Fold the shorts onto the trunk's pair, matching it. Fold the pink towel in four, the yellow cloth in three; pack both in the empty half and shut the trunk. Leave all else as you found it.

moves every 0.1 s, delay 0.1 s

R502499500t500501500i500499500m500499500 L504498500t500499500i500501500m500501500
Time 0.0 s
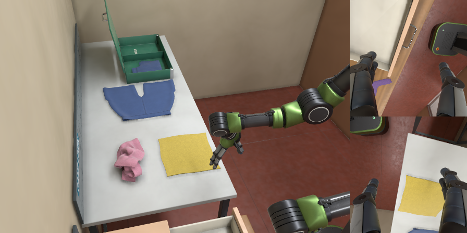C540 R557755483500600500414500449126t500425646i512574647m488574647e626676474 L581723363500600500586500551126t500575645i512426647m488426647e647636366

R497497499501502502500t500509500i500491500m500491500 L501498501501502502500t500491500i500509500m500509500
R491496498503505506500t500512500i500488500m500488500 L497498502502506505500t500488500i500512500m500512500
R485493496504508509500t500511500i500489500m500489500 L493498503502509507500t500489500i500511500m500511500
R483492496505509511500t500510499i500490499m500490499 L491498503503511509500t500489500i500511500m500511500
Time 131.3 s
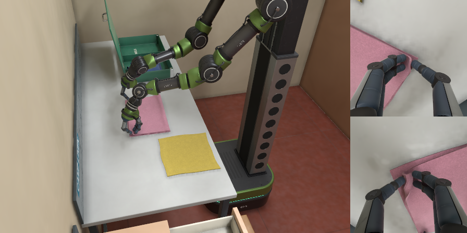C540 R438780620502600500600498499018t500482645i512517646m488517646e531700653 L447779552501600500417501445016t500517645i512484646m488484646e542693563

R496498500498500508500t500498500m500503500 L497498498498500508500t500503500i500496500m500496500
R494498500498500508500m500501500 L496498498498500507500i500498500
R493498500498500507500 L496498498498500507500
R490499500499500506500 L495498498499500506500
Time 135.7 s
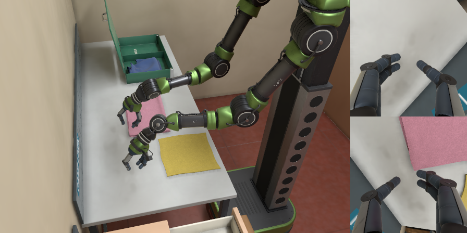C540 R443765551477597494597523499034t500474646i512525647m488525647e552703588 L457765480477597494420477445034t500526646i512475647m488475647e570700495

hold
hold
hold
hold
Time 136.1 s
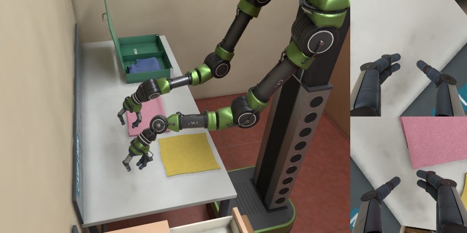C540 R443765550477597494597523499034t500474646i512525647m488525647e552703587 L458765479477597495420478445034t500526646i512475647m488475647e570700495

R503497502499504499500i500501500 L505496499500501499500
R505494502499507498500t500499500m500501500 L511492497t500501500
R508493502499510497500 L518488496500502498500
R509493503499512497500i500501500 L522486495499502497500t500501500i500499500m500499500
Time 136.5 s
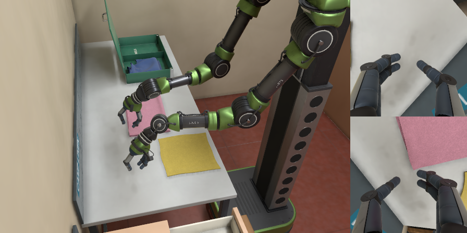C540 R444764551478597495597522494035t500473646i512526647m488525647e553703587 L459764479478597495419478445034t500526646i512475647m488475647e571701495

R510493504499513497500m500501500 L525485496499503496500
R510493504499513496500t500499500i500501500m500501500 L527484496499503496500t500501500
R510494504499513496500m500501500 L530485497500504496500m500499500
R510494504499514496500t500498500i500502500m500502500 L532487498500504495500t500501500i500499500m500499500
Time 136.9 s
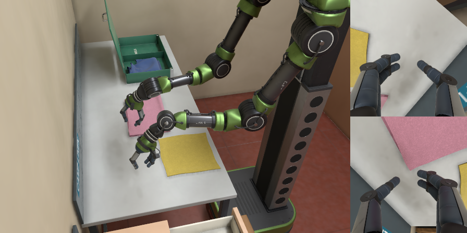C540 R447762552481598496596518480037t500473646i512526647m488526647e553703587 L467759478481598494417481448036t500527646i512474647m488474647e578704494

R511495504498515496500 L533490501500504495500m500499500
R512496504498515496500 L533492503499504495500
R512497504498516495500 L534495506500504495500
R513497504499516495500t500499500i500501500m500501500 L533498507500504495500
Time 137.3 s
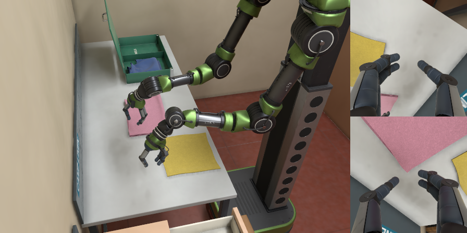C540 R451761553485599497592513463040t500471646i512528647m488528647e553703586 L478756478486599495413485452037t500528646i512473647m488473647e587707494

R513498504499517495500 L532499508501504495500
R514499503499518496500 L531500508501504495500
R515500504500521496500 L529499508502504496500
R516501504501523496500 L527500507502504497500
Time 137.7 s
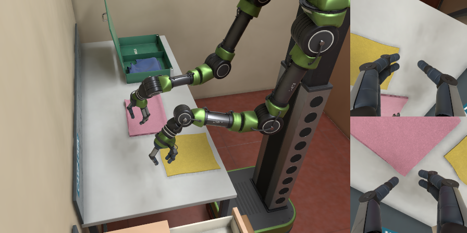C540 R455761554490599498583507445041t500470646i512529647m488529647e553702585 L489755480492600496410491457038t500528646i512473647m488473647e595709495

R517503504501524497500 L524499506501503497500
R517505504501524497500 L520499504501503497500
R516506504501523497500 L513499503
R515506504501523496500
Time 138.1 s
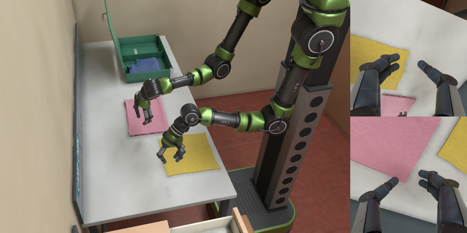C540 R461762556493600501565505424041t500470646i512529647m488529647e552702583 L497755482495600498409494460038t500528646i512473647m488473647e602711495

R514507504501523496500 L502500501
R512508503501522497500
R510508503501519498500
R508509502501516498500
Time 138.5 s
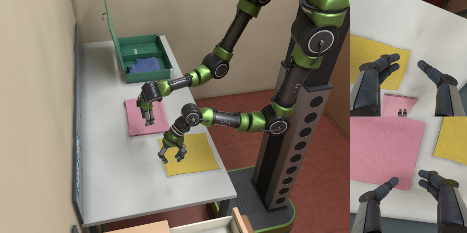C540 R465765557497600503543504410041t500470646i512529647m488529647e550700581 L498756482495600498408495460038t500528646i512473647m488473647e602711495

R507511502500512499500
R505513501500508500500
R504515501500506500500
R503516501500505500500
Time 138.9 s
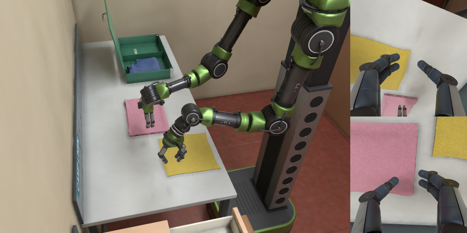C540 R467769557499600504530504405041t500470646i512529647m488529647e548699580 L498756482495600498408495460038t500528646i512473647m488473647e602711495

R503516501500505500500
R503515501500505500500
R502510501
hold
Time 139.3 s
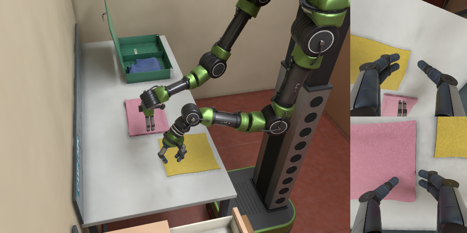C540 R468774557499600504525504403041t500470646i512529647m488529647e546698579 L498756482495600498408495460038t500528646i512473647m488473647e602711495

hold
hold
R501502501501501501500
R501504501t500499500i500501500m500501500
R501507501502502501500
